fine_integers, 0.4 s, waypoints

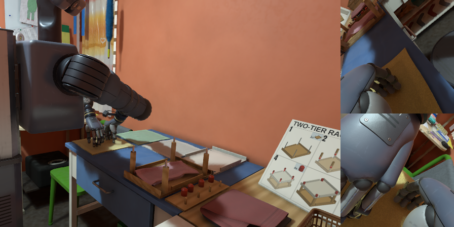R 458 280 22, 0 0 -100, 1 100 0, 50, tips 14 14 124, 21 79 125, 4 79 125, -13 80 122, -28 82 109. L 348 280 21, 0 0 -100, 1 100 0, 50, tips 15 -14 124, 21 -79 125, 4 -79 125, -13 -79 121, -28 -82 109. Base. Camera -247 -877 432, 70 69 -18, 71 -70 7
45823,27967,2236,-124,-31399,-69,4992,1447,1435,12437,2092,7941,12518,360,7914,12548,-1253,7975,12154,-2779,8190,10943,34801,27993,2108,-127,-31397,-38,4973,1512,-1425,12440,2128,-7870,12498,407,-7924,12522,-1276,-7941,12136,-2776,-8161,10930,0,0,0

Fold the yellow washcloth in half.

45823,27967,1636,-118,-31400,-71,4980,1459,1461,12437,2087,7871,12520,364,7861,12544,-1248,7937,12158,-2771,8205,10941,34801,27993,1508,-130,-31397,-36,4883,1453,-1489,12440,2123,-7816,12499,411,-7867,12517,-1202,-7938,12139,-2771,-8177,10928,66,0,9
